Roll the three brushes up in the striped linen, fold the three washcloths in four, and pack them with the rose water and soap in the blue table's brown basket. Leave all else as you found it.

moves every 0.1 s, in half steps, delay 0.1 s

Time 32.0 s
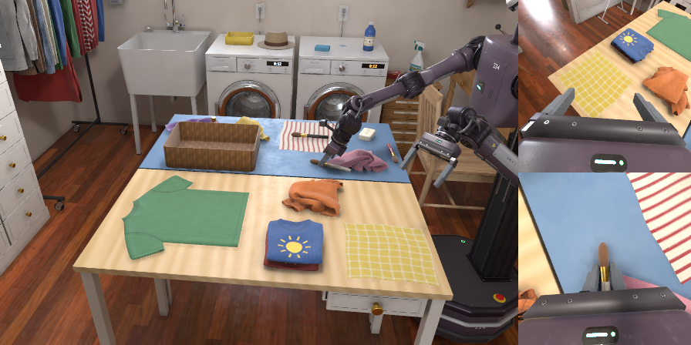C531 R562719624460590519543500590020e652649662 L617671520442571460442500582110e719687530

R504498502500500500496
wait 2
R504476502
R504454502499500498500
R502452503
R502462506
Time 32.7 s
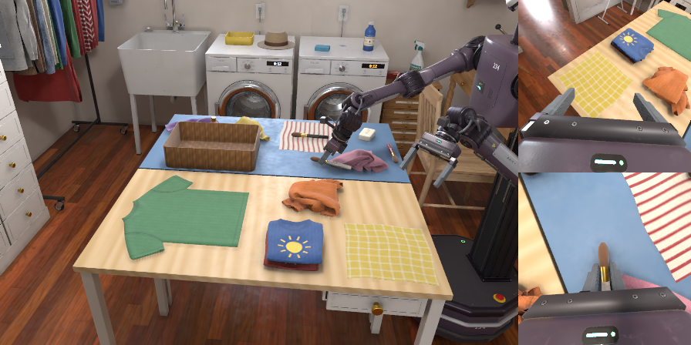C531 R562715624460590519543501590019e652648663 L616671520442571460442500582110e719687530

R503470513502498499500
R501472524502496499500
R498474537500494500500
R497476548500492500500
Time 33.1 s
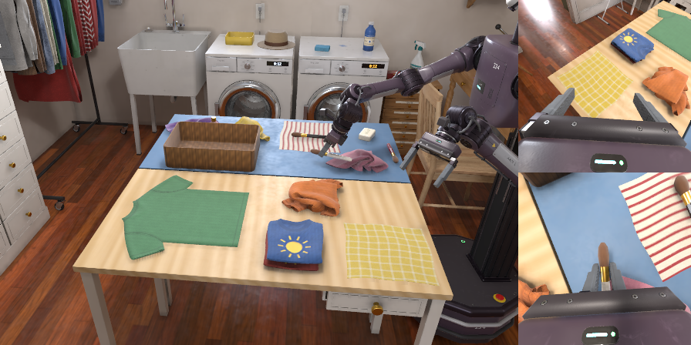C531 R562708626461590519542500591019e651647665 L617671520442571460442499582110e719687530

R495480559500490500500
R494482568500488500500
R494484573499486498500e497494555
R491486573499486498500
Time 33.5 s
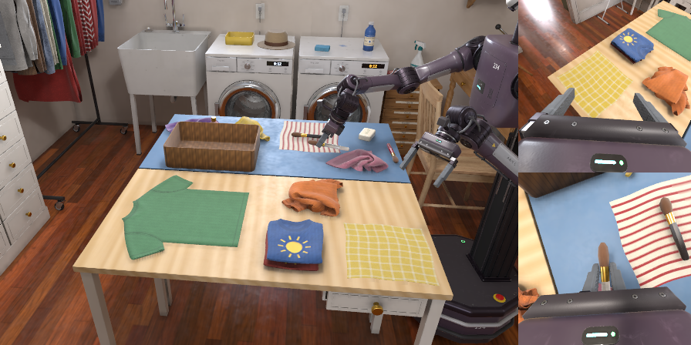C531 R560704636459590516536500593019e651649676 L617671520442571460442500582110e719687530

R491490570500486500500
R490496566500488500500
R488500563500488500500
R485502562500488500500
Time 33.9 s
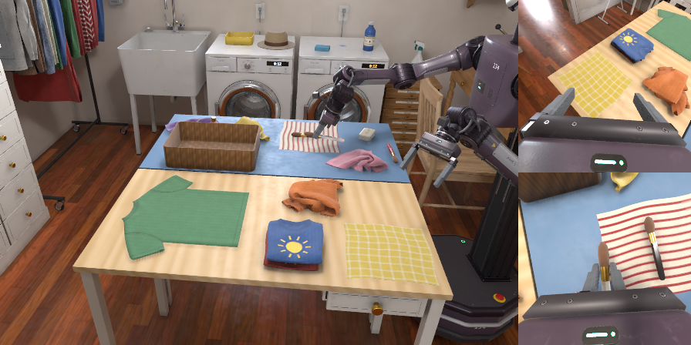C531 R557702653458590511525500597019e651648687 L617671520442571460442500582110e719687530

R483506563500488500500
R482508562498488501500
R483510556500488503500
R485512552501488502500
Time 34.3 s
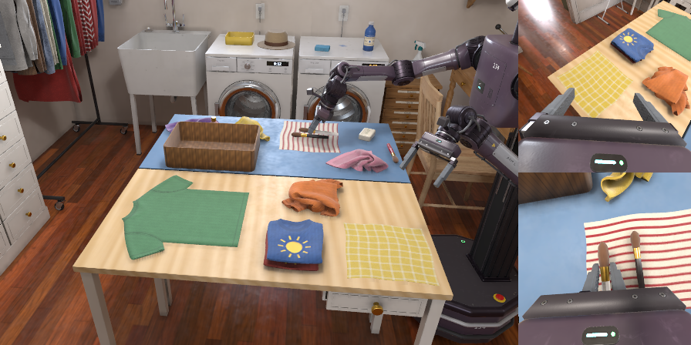C531 R554703665458590507517500599019e653647695 L617671520442571460442500582110e719687530

R486514547500492500500
R488516540500494500500
R491520535
R495522529
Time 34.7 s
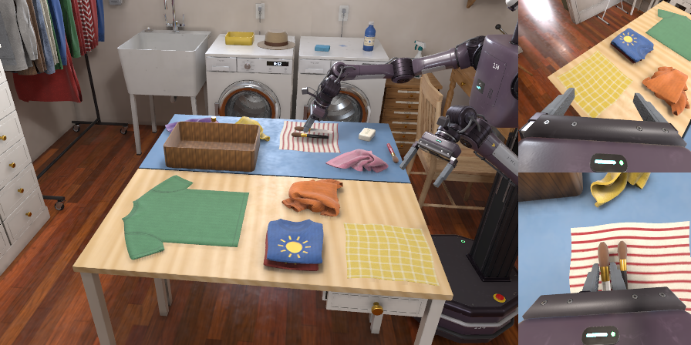C531 R550707677457590504509500600019e653645698 L617671520442571460442500582110e719687530

R497526520
R500528510
R502518503
hold
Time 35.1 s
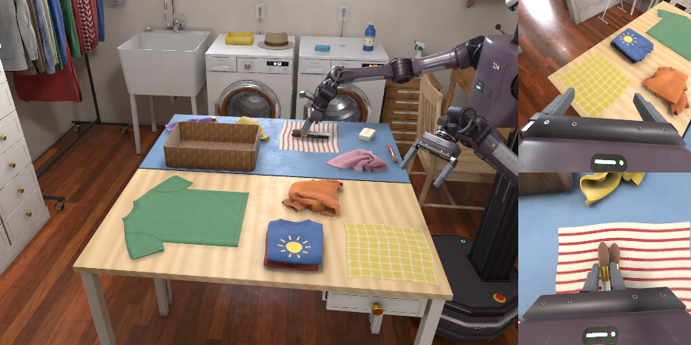C531 R548712682457590504508500600019e653646697 L617671520442571460442500582110e719687530

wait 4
R504498499
hold
hold
hold
R503498500500498500514
hold
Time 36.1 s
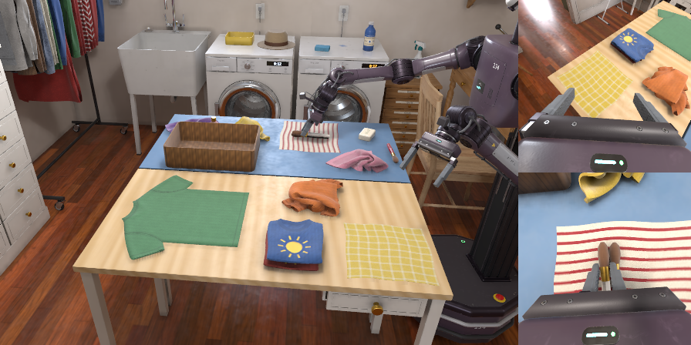C531 R548714682457590504508500600019e653647697 L617671520442571460442500582110e719687530

hold
hold
hold
hold
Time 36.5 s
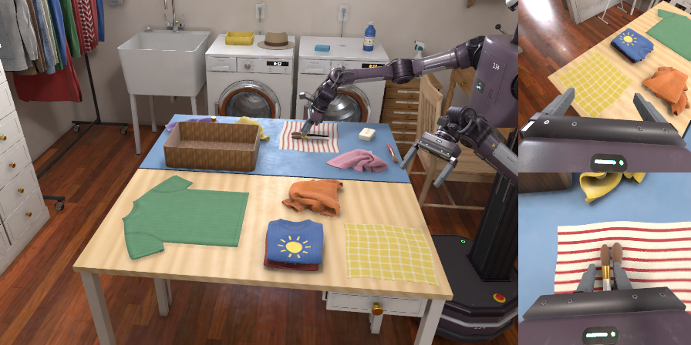C531 R548714682457590504508500600033e653646697 L617671520442571460442500582110e719687530

hold
hold
R513466500498502501500
R520436500
R527438502
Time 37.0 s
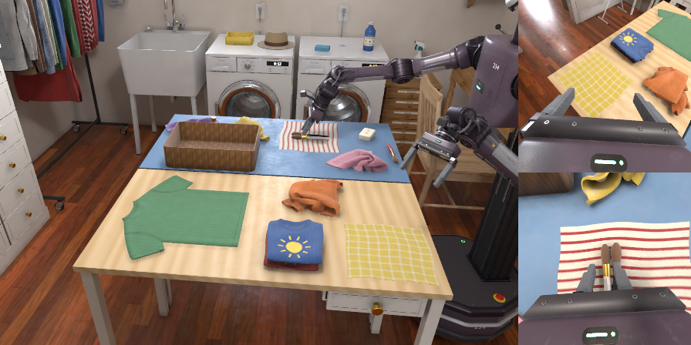C531 R549709682456590504508500600033e654647699 L616671520442571460442500582110e719687530

R532458498500498500500e504490522
R534472494500492497500e506496518
R537474492501488494500e505498514
R541480488501486494500
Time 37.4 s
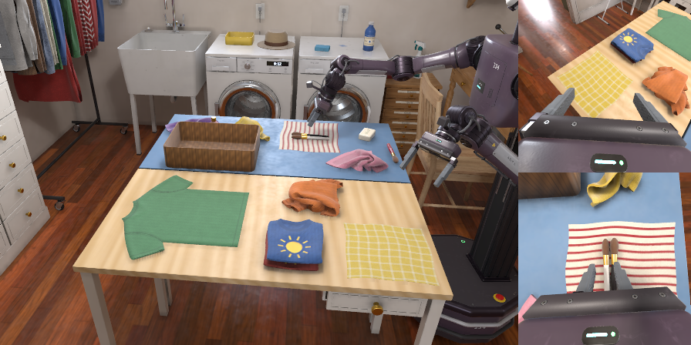C531 R555701681456590503506500600033e656646705 L617671520442571460442500582110e719687530

R543478484502482493503
R547480479503478490500
R550480476501474489500e498490504
R552482472503470488500e495464516
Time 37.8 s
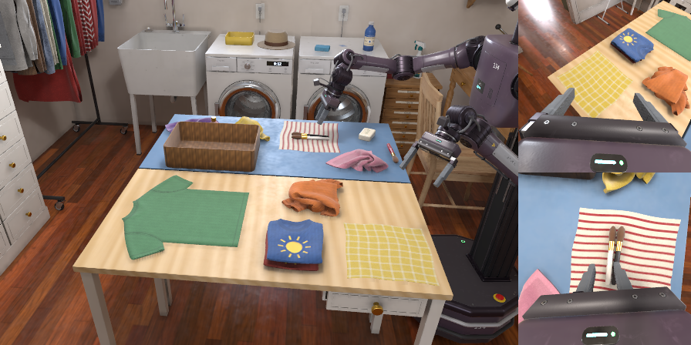C531 R564697677461592498492499600033e658646708 L617671520442571459442500582110e719687530

R555484470503468488504e494440528
R559488472505468486500e496434528
R562490472503466485500e495434519
R564490471503466485500e497444512
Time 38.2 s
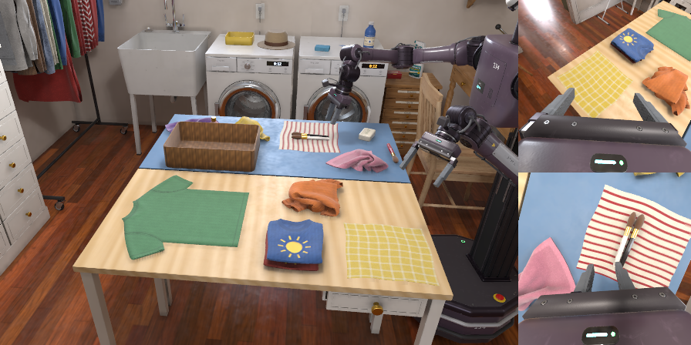C531 R575694671471595493469498595038e657636714 L617671520442571459442500582110e719687530

R564492471505466486500e492450503
R562494472505466486500e496458501
R560496476505468486500e496464498
R560498476506470488500e494464495
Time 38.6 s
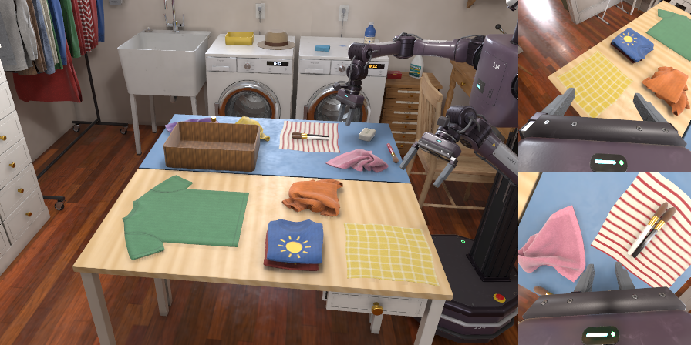C531 R590692664485598490443500582038e657625717 L616671520442571459442500582110e719687530

R560500476507470489500e495466494
R560498476508470491500e494468489
R564500475511468491500e493468488
R567502476514466492500e490468480
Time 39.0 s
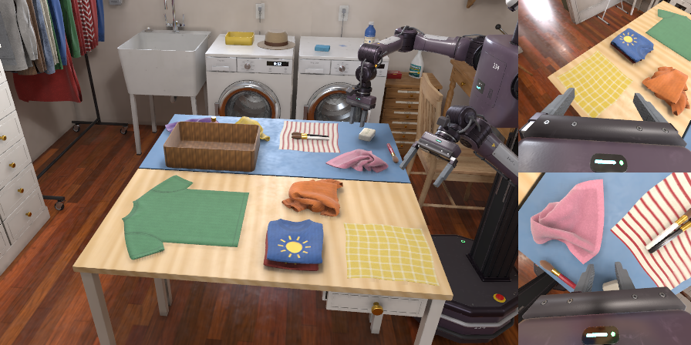C531 R602692659493600493428500569038e657617716 L616671520442571460442500582110e719687530

R568504477514466492500e489468476
R568504477514466492500e487462467
R566506477515468493500e487458464
R564508478515468493500e487456457
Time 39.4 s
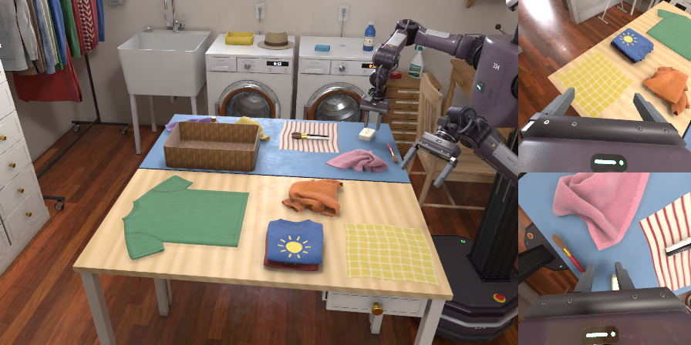C531 R618693653501600504411499545038e655609712 L617671520442571459442500582110e719687530

R561508481515468493500e488456451
R555508483514472495500e489462450
R552510485513474497500e490470452
R546512484512476496500e492472453
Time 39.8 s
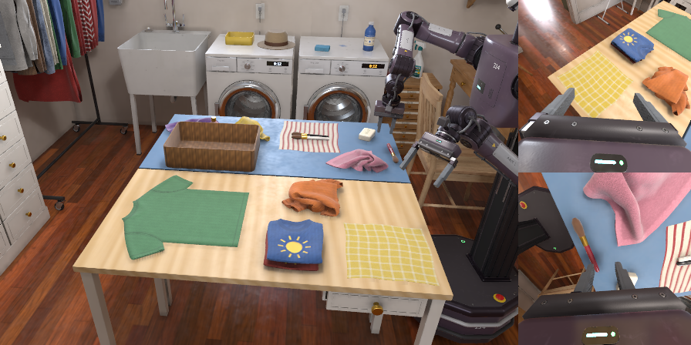C531 R630696649503599516403499524038e653600702 L617671520442571460442500582110e719687530

R539514488510480497500e494474449
R533514490508484497500e496476452
R528514494506486498500e498480458
R520518497504490499500e497494470
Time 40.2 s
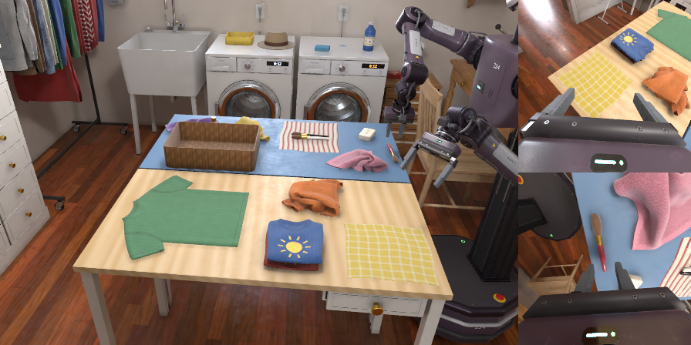C531 R637698646502597523401500510038e651594692 L617671520442571460442500582110e719687530

R512522499
R506540501502498499500
R501554502
R503538500
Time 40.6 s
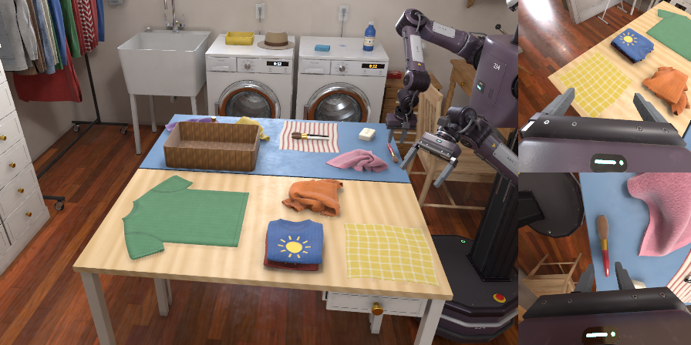C531 R640706645502596526400500505038e650595687 L617671520442571460442500582110e719687530

hold
hold
hold
hold
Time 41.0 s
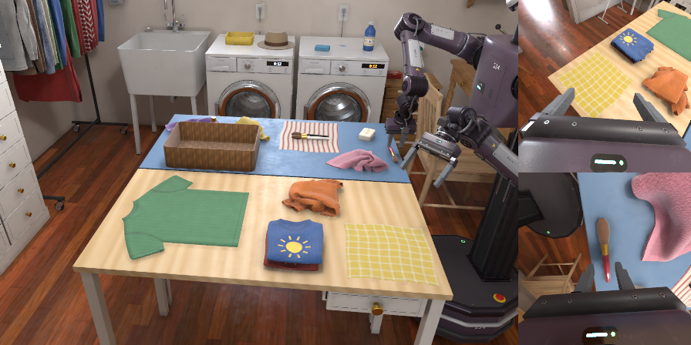C531 R640709645502597526400500505038e648599686 L617671520442571460442499582110e719687530

hold
R500500503
R498500504
hold
R501500502
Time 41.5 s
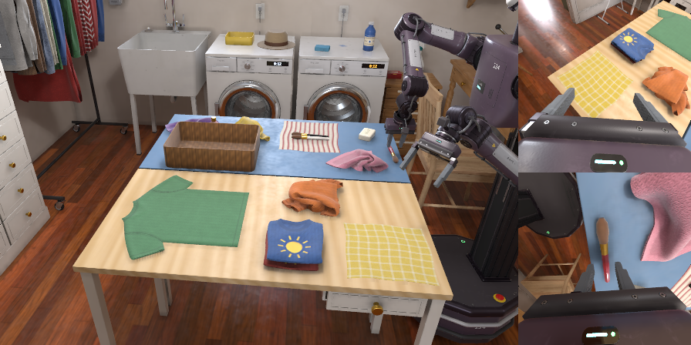C531 R640709645502597526400500505038e649599686 L617671520442571460442500582110e719687530

hold
hold
R501508502
R501520502
R501532502
